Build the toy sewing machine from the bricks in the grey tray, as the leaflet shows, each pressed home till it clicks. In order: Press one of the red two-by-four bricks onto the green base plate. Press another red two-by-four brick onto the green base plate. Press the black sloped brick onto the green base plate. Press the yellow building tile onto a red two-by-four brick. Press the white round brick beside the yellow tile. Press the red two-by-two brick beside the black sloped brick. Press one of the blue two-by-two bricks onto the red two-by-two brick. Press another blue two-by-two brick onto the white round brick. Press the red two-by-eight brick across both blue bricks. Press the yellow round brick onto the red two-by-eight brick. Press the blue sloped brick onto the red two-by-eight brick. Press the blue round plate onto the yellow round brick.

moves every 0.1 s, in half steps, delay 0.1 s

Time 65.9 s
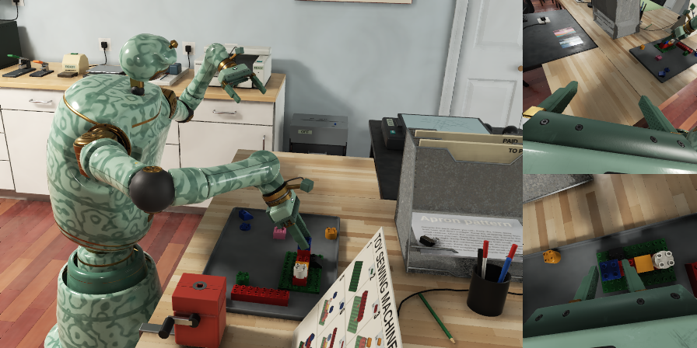C523 R532666528551585491483500401042e449612488 L496618693560556444427510432110e426646743

R499496502500500500504
R499488502
R497476500
R495462496
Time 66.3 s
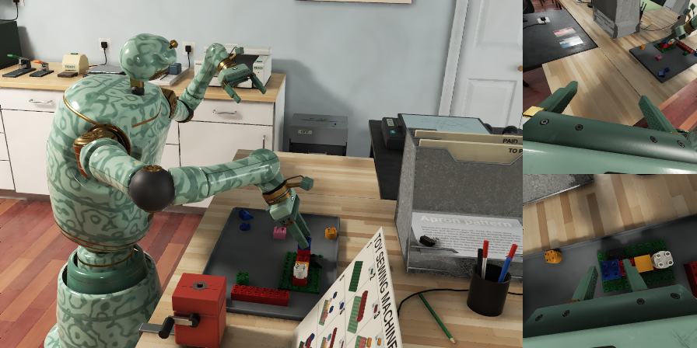C523 R532665528551585491483500401046e449612488 L496618693560556444427510432110e426646743

R491452492500504500500
R474462478500514500500
R452478464502522501500
R433494446502530501500
